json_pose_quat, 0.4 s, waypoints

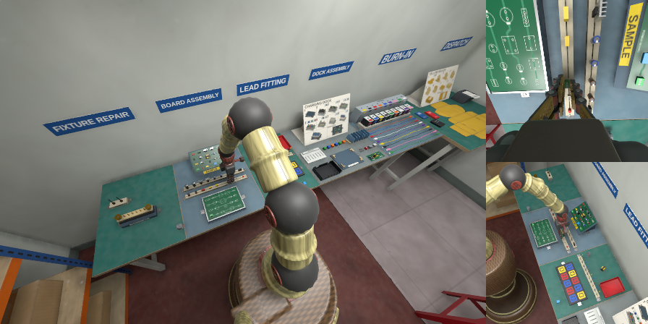R 576 -8 850, 0 -1 -100, 100 -6 0, 10. Base. Camera 48 159 1741, 55 -26 -79, -43 -90 0
{"arm": {"position": [0.576, -0.008, 0.850], "rotation": [0.002, 0.728, 0.686, -0.002], "gripper": 0.010}, "base": [0.000, 0.000, 0.000]}

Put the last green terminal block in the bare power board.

{"arm": {"position": [0.463, 0.002, 0.866], "rotation": [0.001, 0.728, 0.686, -0.003], "gripper": 0.007}}
